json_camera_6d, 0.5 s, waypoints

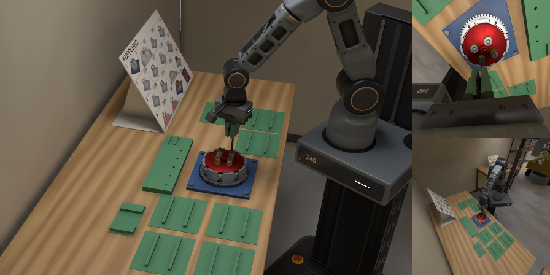R 76 -18 1684, -2 82 56, -86 -30 40, 4. Base. Camera 1088, 4 -83 -56
{"arm": {"position": [0.076, -0.018, 1.684], "rotation": [-0.505, 0.477, -0.720, -0.863, -0.303, 0.404], "gripper": 0.004}, "base": [0.000, 0.000, 0.000]}

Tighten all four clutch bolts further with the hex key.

{"arm": {"position": [0.076, -0.017, 1.685], "rotation": [-0.517, 0.473, -0.713, -0.856, -0.310, 0.414], "gripper": 0.000}, "base": [0.000, 0.000, 0.000]}
